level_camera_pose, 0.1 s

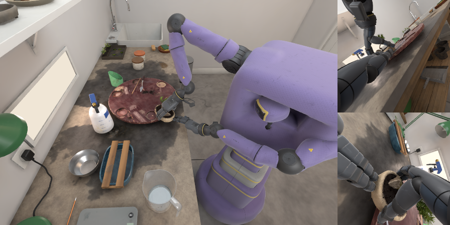R -5 671 662, -23 93 30, -80 0 -60, 83, tips 16 -12 103, 26 93 106, 7 93 106. L 109 729 593, -34 91 24, 77 42 -48, 26, tips 52 -88 64, 26 -129 85, 7 -129 85. Camera 740, 1 71 71, 100 -1 0
R499668416477593530420500440083t500500500i500500500m500500500 L527682398466591524577542452026t500500500i500500500m500500500

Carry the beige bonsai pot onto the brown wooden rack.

R498667414478593530420500440075t495527503i501469501m501484502 L527682397466591524577541452026i500499499m500500499
